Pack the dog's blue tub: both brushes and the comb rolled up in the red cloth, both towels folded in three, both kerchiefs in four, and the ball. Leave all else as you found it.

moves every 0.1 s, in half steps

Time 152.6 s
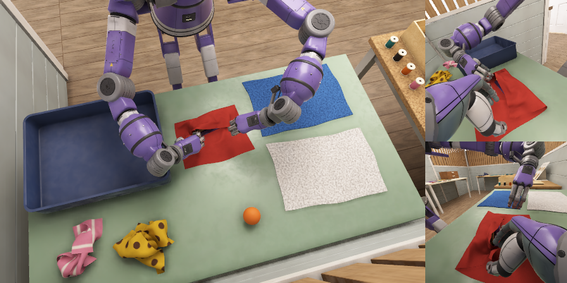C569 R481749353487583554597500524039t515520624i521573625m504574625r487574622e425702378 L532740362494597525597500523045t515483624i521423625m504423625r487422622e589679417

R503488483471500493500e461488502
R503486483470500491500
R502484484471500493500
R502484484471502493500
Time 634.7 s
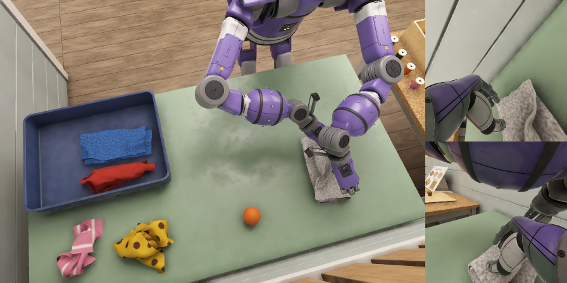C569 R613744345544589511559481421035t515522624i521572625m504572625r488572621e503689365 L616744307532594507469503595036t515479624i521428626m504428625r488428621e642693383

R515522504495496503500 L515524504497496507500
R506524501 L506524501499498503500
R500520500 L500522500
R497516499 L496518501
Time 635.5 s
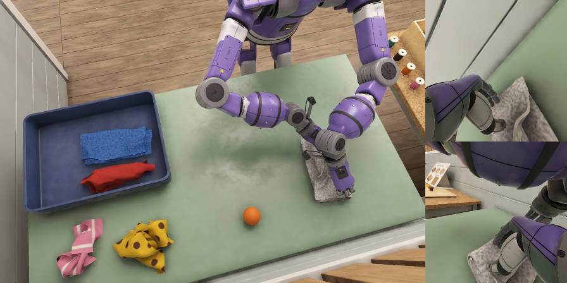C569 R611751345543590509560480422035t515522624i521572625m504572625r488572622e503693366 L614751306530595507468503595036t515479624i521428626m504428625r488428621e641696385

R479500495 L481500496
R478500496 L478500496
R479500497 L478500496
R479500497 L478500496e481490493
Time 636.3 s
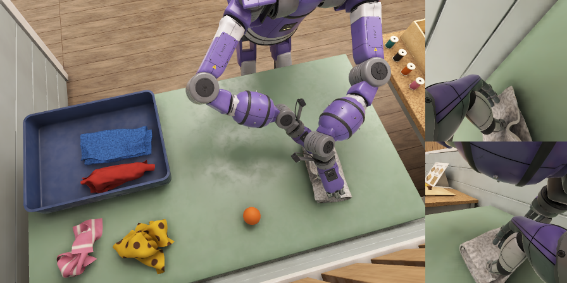C569 R602751343543590509560480422035t515522624i521572625m504572625r488572621e496691369 L605751305530595507468503595036t515479624i521428626m504428625r488428621e632693382

hold
hold
hold
hold
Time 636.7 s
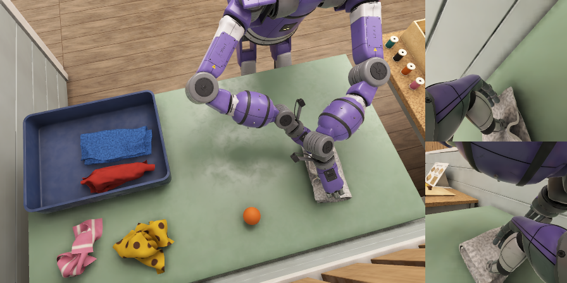C569 R602751343543590510560480422035t515522624i521572625m504572625r488572621e495690369 L605751305530595507468503595036t515479624i521428626m504428625r488428621e631693382

R491500501 L495500496
R483500504 L490500492
R479500505 L484498491
R479500505 L484496491
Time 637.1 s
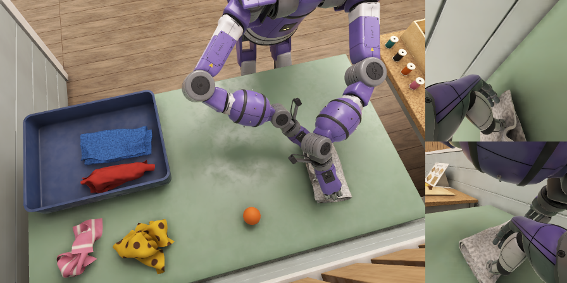C569 R598750344543590509560480422035t515522624i521572625m504572625r488572621e493690371 L603750303530595507468503595036t515479624i521428626m504428625r488428621e628693382

R479500505 L486496493
R479500505 L486496493
R479498505 L481492493
R478496503e485482506 L479488495
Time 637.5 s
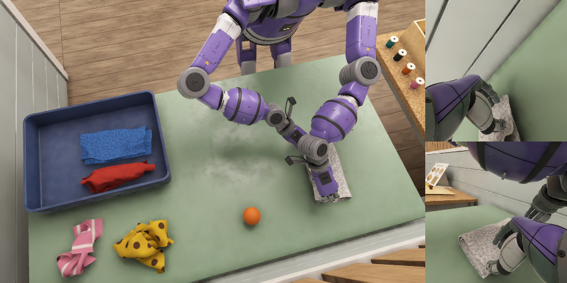C569 R594750345543590510560480422035t515522624i521572625m504572625r488572622e489689373 L599749302530595507467503595036t515479624i521428626m504428625r488428621e623691382

R479494502e486482505 L479486495
R482492502e486488507 L483484497
R488488503501500502500 L486478497500504500500
R491484501499502506500 L492474496499508503500
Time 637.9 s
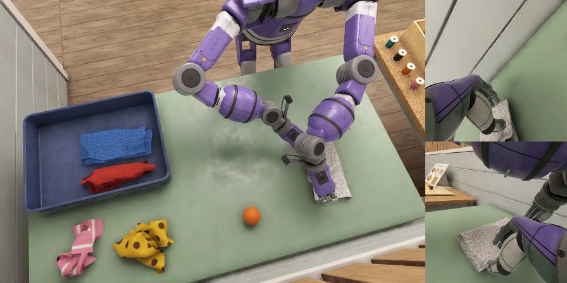C569 R590748345542590509560480422035t515522624i521572625m504572625r488572622e486685375 L596745301530595506470503595036t515479624i521428626m504428625r488428621e619689381

R498484501499504513500 L501478494501516509500
R504486502500508517500 L508482494502526513500e564490495
R508486502498510518500 L511488495502530513500e568486497
R507488500498510518500 L511492498502530513500e563488501
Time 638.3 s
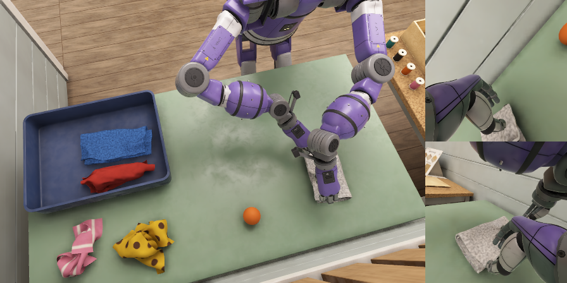C569 R590745345531595506557486419035t515522624i521572625m504572625r488572622e488682372 L597741300523597503488500599036t515479624i521428626m504428625r488428621e630687380

R507488503498508518500 L512494499502530513500e559498506
R508488502496508519500 L515492497503530515500
R509490503496508519500 L515494497503528515500
R511490502499510520500 L517496496502530513500
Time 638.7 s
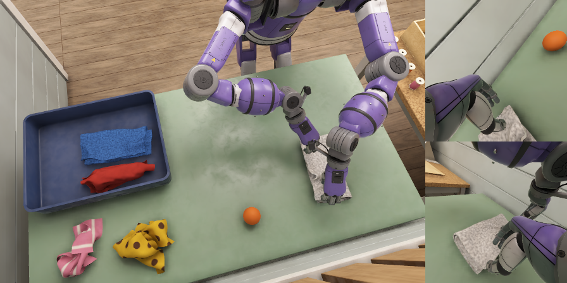C569 R591743346517598502553493415035t515522624i521572625m504572625r488572621e495680367 L599740299513599500511498599036t515479624i521428626m504428625r488428621e642687382

R511492502499510520500 L515498497502530513500
R511492502498508518500 L518498498503528515500
R512492504496508519500 L521498498503530515500
R512492504498508518500 L521498498502528513500
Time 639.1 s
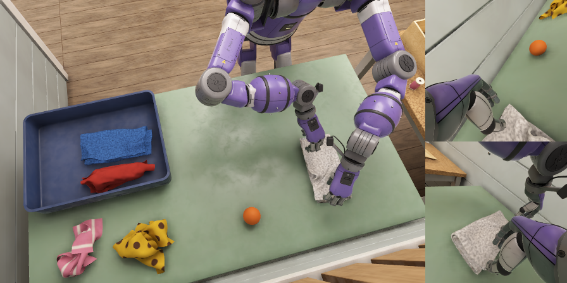C569 R593741346503600500547499412035t515522624i521572625m504572625r488572621e504677362 L603740298503600500533499594036t515479624i521428626m504428625r488428621e649688384

R508494502498506511500 L513498498500516507500
L503500498499504503500
hold
hold
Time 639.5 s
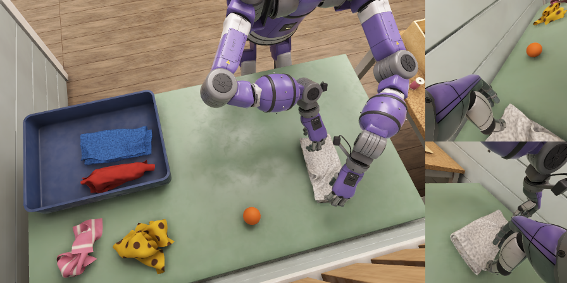C569 R594741346500600500546500411035t515522624i521572625m504572625r488572621e508677361 L604739298500600500537500593036t515479624i521428626m504428625r488428621e651689385

R509506496500504500500t500497500i500502500m500503500r500503500 L503508505500514500500t500502500i500498500m500498500r500497500
R517512493500510500500 L504514509500528500500
R519516492500512500500i500502500 L507518510500532500500t500502500
R517516493500512500500 L504518509500532500500
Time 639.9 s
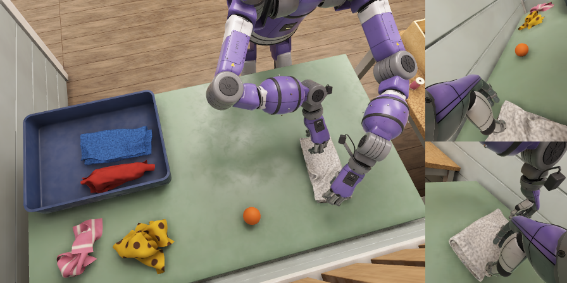C569 R597743345500600500539500408040t515519624i521574625m504574625r488575622e512679360 L605742300500600500554500584039t515480624i521426626m504426625r488425621e652691386

R517518493500510500500e527510494 L504522509500532500500
R517522493500510500500e527508494 L504524509500532500500
R513524494500508500500 L504528507500522500500
R505526497 L502528503500512500500
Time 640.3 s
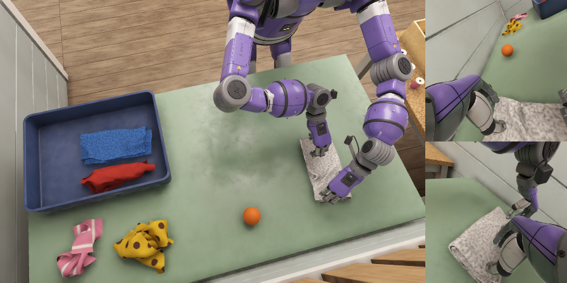C569 R600748344500600500533500406040t515519624i521574625m504575625r488575622e518681358 L606748302500600500569500572040t515481624i521426626m504426625r488425621e651693386

R502524499500502500500 L499528503
R500522500 L498522501
R500520500 L500520500
R500522500 L502522499
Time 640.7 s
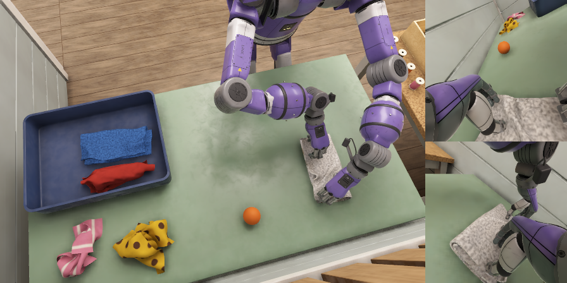C569 R600753343500600500533500405041t515519624i521574625m504575625r488575622e519684359 L606753302500600500570500571040t515481624i521426626m504426625r488425621e649696386

R500522500 L500520500
R501520502 L500518500
R499514503 L500516500i500499500m500499500
Rm500501501 Li500498500
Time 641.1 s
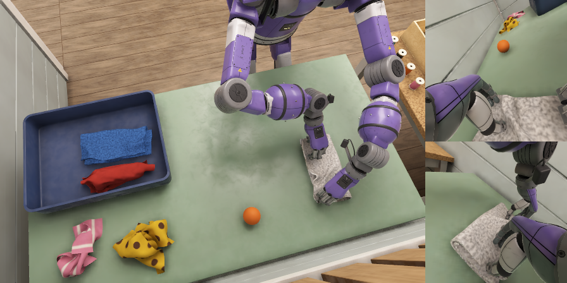C569 R600755343500600499532499405040t515519624i521574625m504575625r488575621e519686359 L606755302500600499570501571040t515481624i521427625m504426624r488425621e647697386

Lm500498501
Rm501500501
Ri501501501 Li500497500
R500512500 Lm501498502
Rt500502501i500498501m500498501r500497500 Lt500497500i500501500m500501501r500503500
Rt500505500i500495500m500495500r500495500 Lt500495501i500503501m500504501r500505500
R500512500i500494500r500495500 Lt500495500m500505500
Rt500506500i500493500m500495500r500495500 Lt500494500i500504500m500505500r500505500
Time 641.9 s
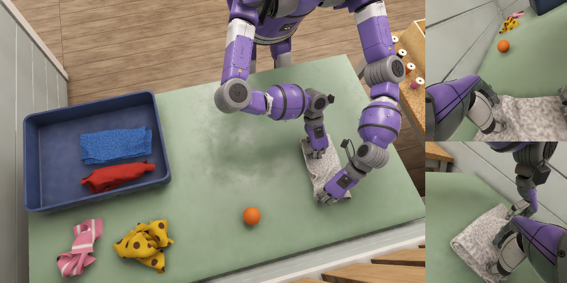C569 R600755343500600499532499405036t515520625i521571626m504572625r488571622e519686359 L605755301500600499570501571037t515480625i521429625m504429625r488429621e647697386

Ri500493500m500495500r500495500 Lt500493499i500505500m500505500r500505500
Rt500505500i500492499m500495500r500495500 Li500505500m500505500r500505500
Rt501507500i500496499m500495500r500495500 Lt500497499i500505500m500505500r500505500
Rm500494500r500495500 Lt500499500i500505500m500505500r500505500
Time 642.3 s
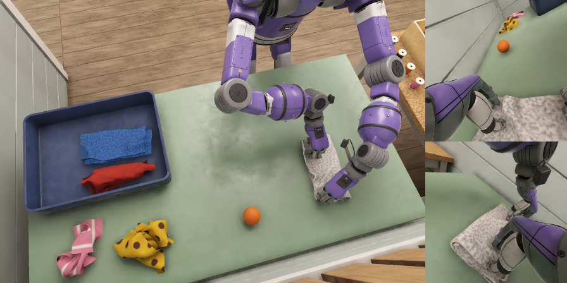C569 R601755343500600499533499405030t514523625i521567626m504568626r488566622e519686359 L605755302500600499570501571029t515478624i521434625m504434625r488435622e647697386

Rt501507499r500494500 Li500505500m500504500r500505500
Rt501508498i500495499m500497499 Li500505500m500504500r500505500
Rt502519495i500488497m500494498r500496500 Li500506500m500504501r500505500
Rt503528491i499483495m500491497 Li500506500m500504501r500505500
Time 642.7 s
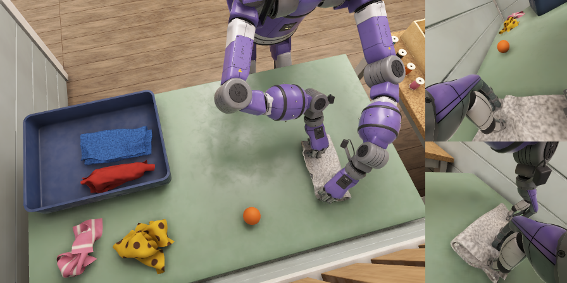C569 R601755343500600499533499405019t515530624i521564625m504565625r488561622e519686359 L605755301500600499570501571025t515479625i521439626m504439625r488441622e647697386

Rt503527489i499483494m500491496 Li500506499m500505500r500505500
Rt502521491i499486495m501492497r500498499 Li500507500m500505500r500505500
Ri500485495r500498499 Li500506500m500505500r500505500
Rm501492498r500498500 Li500507499m500505500r500505500
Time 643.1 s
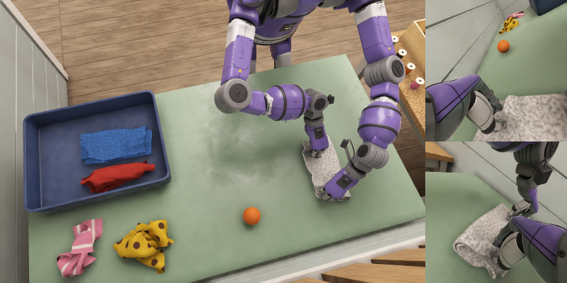C569 R601755343500600499533499405007t516540622i520561624m504562624r487560622e519686359 L605755301500600499570501571019t515479625i521446626m504445625r488447622e647697386

Rt502519492i500484495m500492498r500497500 Li500508498m500505500r500505500
Rt502520491 Lm500505500r500504500
Ri499484494m500491497r500497500 Lm500505500
Rt501521491i499483494r500497500 Lt500489499m500501500
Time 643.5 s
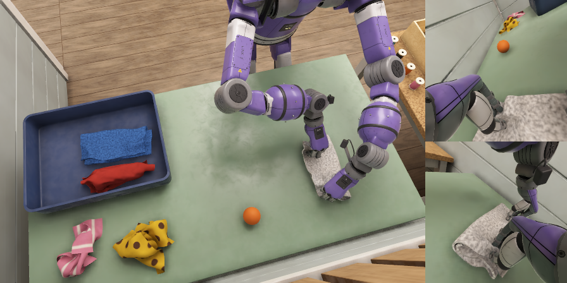C569 R600755343500600499533499405006t517539622i521560625m504561624r487558622e519686359 L605755301500600499570500571013t515480625i521451625m504451625r488453622e647697386

Lt501477495i499509496m500503498
Rr500497499 Lt502466490i498516493m501506497
Rt502522490m500491497 Lt503466488i498517492m501507497
Rt502523490 Lm501507497
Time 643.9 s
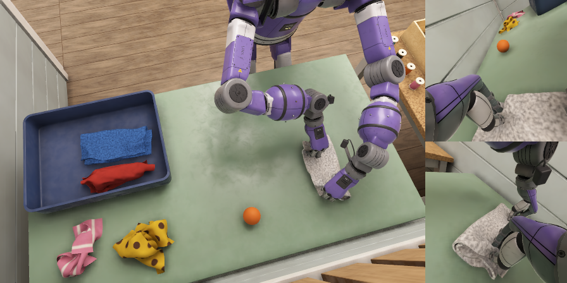C569 R601755343500600499533499405006t517539622i521559625m504561624r487557622e519686359 L605755302500600500570500571002t515471624i521454624m505453624r488453622e647697386

R498512504 Lt503469488m500508497
R499512503i499483493m501491497r500497499 Lt503469488m500508496
Lt503468488i498516492
R499512503
hold
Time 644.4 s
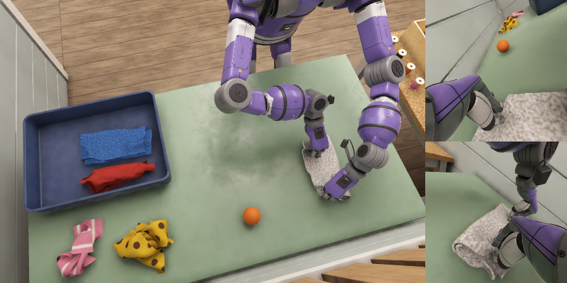C569 R601755343500600499533499405005t517539623i522559625m504560625r487556622e519686359 L605755302500600500570500571001t515470624i521453624m504454624r488453622e647697386

R501512502 Lm501508496
Rt501524489 L501512502t503468487
R501512502
R500512500m500491497 L501512502
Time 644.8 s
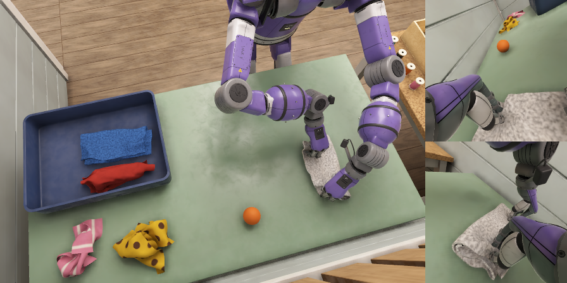C569 R601755342500600499533499405005t517539623i521558625m504559625r487555622e520686359 L606755302500600499570500571001t516469624i521453625m507454625r488453622e647697386

hold
R500512500i498483494r501498500
hold
R500512500r500498500
Rt502525489i500483493m501491497r500498500
hold
Ri500483493
Rt502526488r500498499
Ri500482493
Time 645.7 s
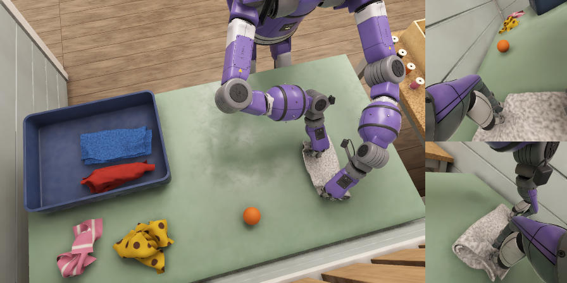C569 R601755342500600499533499406004t516538623i519557625m504557625r487553622e520686359 L606755302500600499570500571001t516469624i521453625m507454625r488453622e647697386

hold
hold
R498514501t502527488m500491496
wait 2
R498504501r500498500 L501502502
R498494501e501488497 L501492502
R499486503 L503484501e512488499
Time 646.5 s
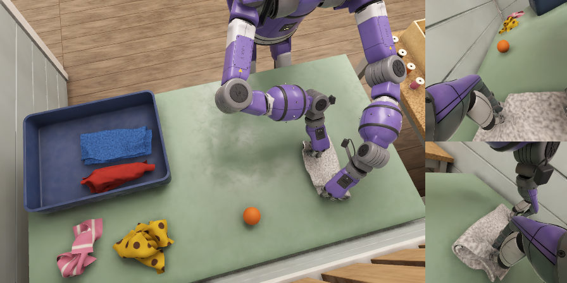C569 R601754342500600500533500406004t516538623i519557626m503557625r487553622e520685359 L606754302500600500570500571001t516469624i521453625m507453625r488453622e648697386

R501478502 L503478501e513484498
R501476502 L501476502
R501476502 L503476501
R501476502 L502476499
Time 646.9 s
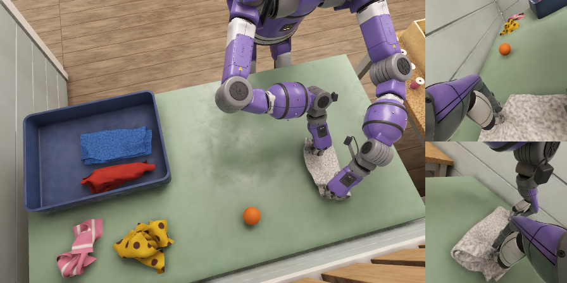C569 R601749342500600500533500406004t516538623i519557626m503557625r487552622e519682358 L606749302500600500570500571000t516469624i521453625m507453625r488453622e651694386

R502476499 L502476499
R503476501 L500478500
R501476502 L503478501
R501478502 L503476501
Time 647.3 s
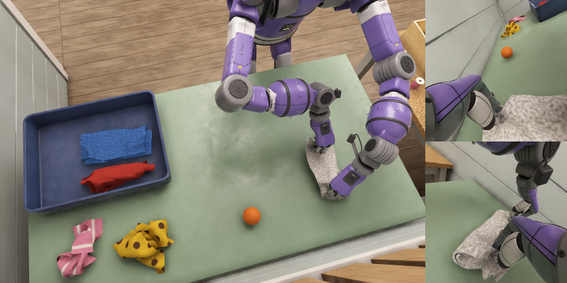C569 R602744343500600500533500406004t516538623i519557626m503557625r487552622e519680358 L607744302500600500570500571000t516469624i521453625m507453625r488453622e652692386

R501480502 L502478499
R500486500 L500486500
hold
R500500500
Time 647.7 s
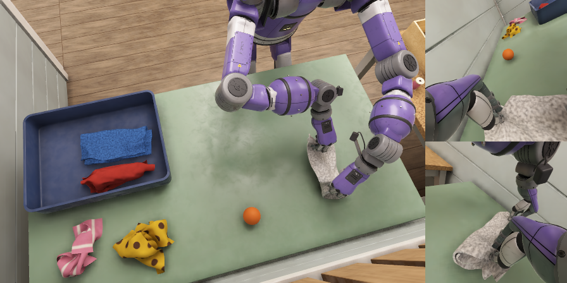C569 R602741343500600500533500405004t516538623i519557626m503557625r487552622e519678358 L607741302500600500570500571000t516469624i521453625m507453625r488453622e653690386

hold
hold
R501478502e501482497 L501478497
R499456503500498500500e496468498 L501456497
R493450507500492500500 L505450504500492500500
